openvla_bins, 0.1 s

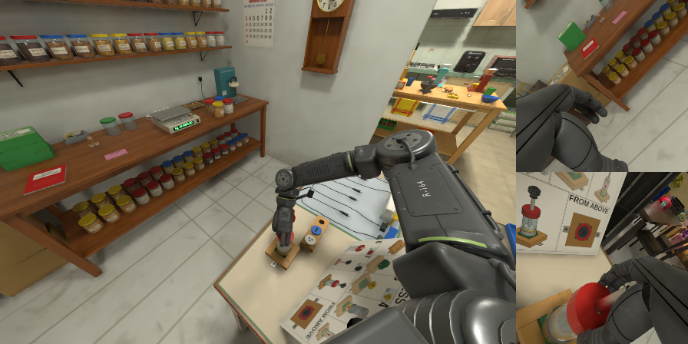R 94 219 598, 1 76 66, -20 64 -74, 50, tips 12 7 105, 20 70 105, 5 69 105, -8 34 49, -18 33 45. L -559 254 268, 0 77 64, 70 46 -54, 56, tips 13 -5 105, 20 -73 105, 5 -74 105, -8 -34 55, -18 -33 50. Base. Camera 686, 0 -76 -65

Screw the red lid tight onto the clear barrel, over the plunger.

128 128 129 128 160 155 114 128 128 128 128 128 128 128 128 128 128 128 128 128 129 127 128 128 128 128 128 128 178 128 128 128 128 128 128 128 128 128 128 128 128 128 128 128 128 128 128
